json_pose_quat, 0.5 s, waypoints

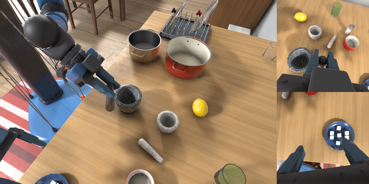R 573 -260 899, 40 22 -89, 43 -90 -2, 94. L 625 17 976, 71 22 -67, 29 -96 -1, 23. Camera 851 -164 1360, -34 47 -81, 79 61 2
{"right": {"position": [0.573, -0.260, 0.899], "rotation": [0.063, -0.948, -0.213, -0.226], "gripper": 0.094}, "left": {"position": [0.625, 0.017, 0.976], "rotation": [0.064, -0.905, -0.133, -0.399], "gripper": 0.023}}

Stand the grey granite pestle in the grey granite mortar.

{"left": {"position": [0.635, 0.108, 0.997], "rotation": [0.052, -0.909, -0.125, -0.394], "gripper": 0.000}}
